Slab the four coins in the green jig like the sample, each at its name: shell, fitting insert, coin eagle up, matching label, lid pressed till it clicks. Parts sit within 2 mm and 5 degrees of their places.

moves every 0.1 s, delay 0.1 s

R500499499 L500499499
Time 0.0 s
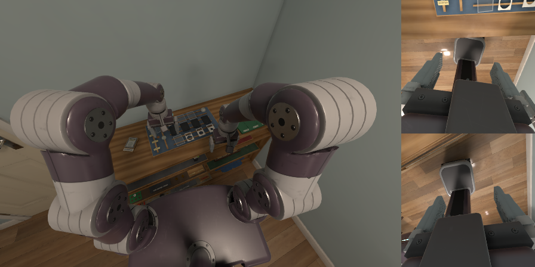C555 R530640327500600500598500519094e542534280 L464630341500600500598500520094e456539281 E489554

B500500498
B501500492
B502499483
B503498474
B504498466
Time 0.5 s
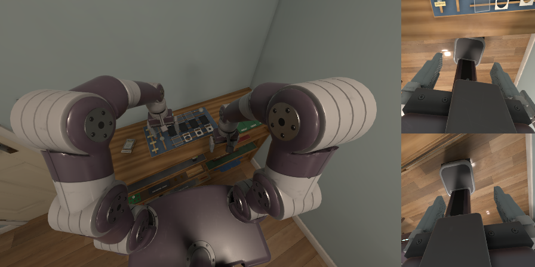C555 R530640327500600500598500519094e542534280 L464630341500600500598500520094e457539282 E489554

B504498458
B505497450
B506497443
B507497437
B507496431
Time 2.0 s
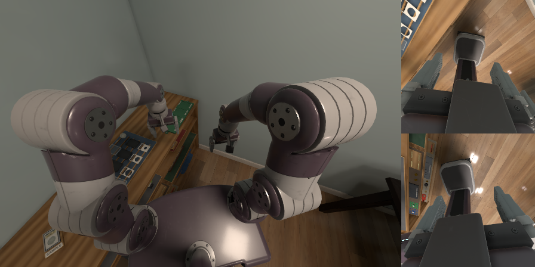C555 R530640327500600500598500519094e542534280 L464630341500600500598501520094e456539281 E489554

B507496425
B507496431
B507496436
B506497441
B506497448
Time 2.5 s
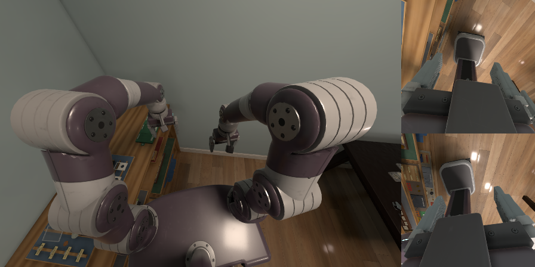C555 R530640327500600499598500519094e542534280 L464630341500600499598501520094e456539281 E489554

B505498456
B504498464
B503498473
B502499481
B501500490
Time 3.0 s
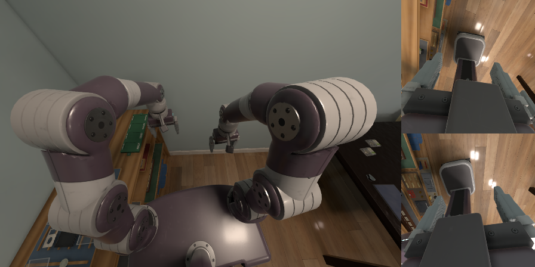C555 R530640327500600499598500519094e542534280 L464630341500600500598501520094e456539281 E489554

B503500497
B512502500
B524504500
B538506500
B549507500
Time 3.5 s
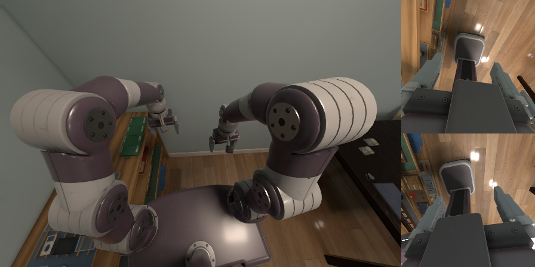C554 R529640328500600500598500519094e541534283 L463629342499600500598500520094e455539284 E489554

B556508500
B561509500
B562510501
B560510501
B555509500
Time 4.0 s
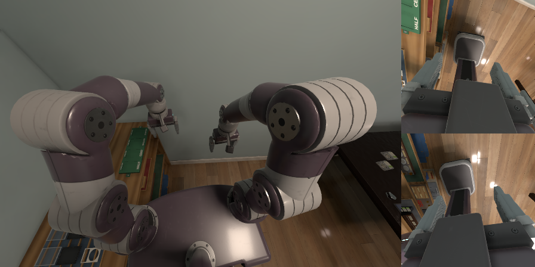C555 R530640327500600499598500519094e542534279 L464630341500600499598500520094e456539281 E489554

B548507500
B537505500
B525504500
B512502500
hold
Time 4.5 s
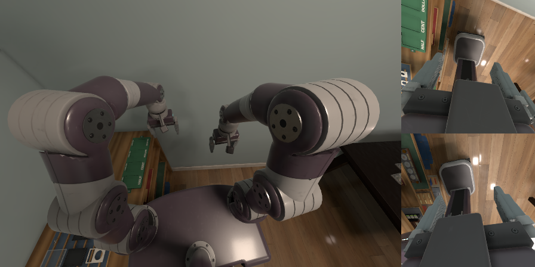C555 R530640326500600499598500519094e542534277 L464630340500600499598500520094e457538279 E489554

hold
hold
hold
hold
hold
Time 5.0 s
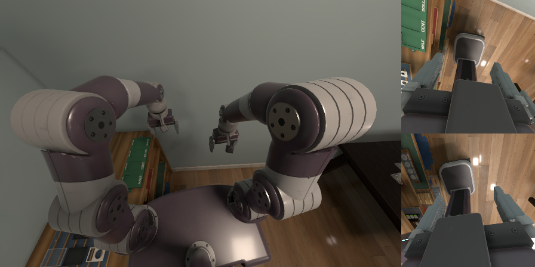C555 R530640327500600499598500519094e542534280 L464630341500600500598500520094e456539281 E489554

hold
hold
hold
hold
hold
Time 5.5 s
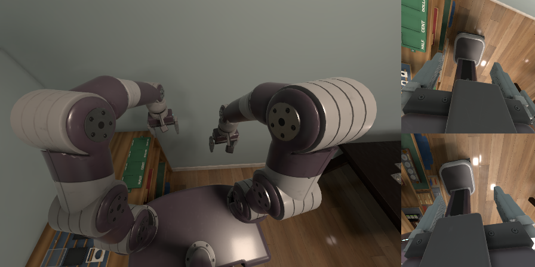C555 R530640327500600500598500519094e542534280 L464630341500600500598500520094e456539281 E489554

hold
hold
R500500499 L500500499
R500506499e500507500 L500506499e500507500
R500514499e500515500 L500514499e500515500
R500521499e500521501 L500521499e500521500
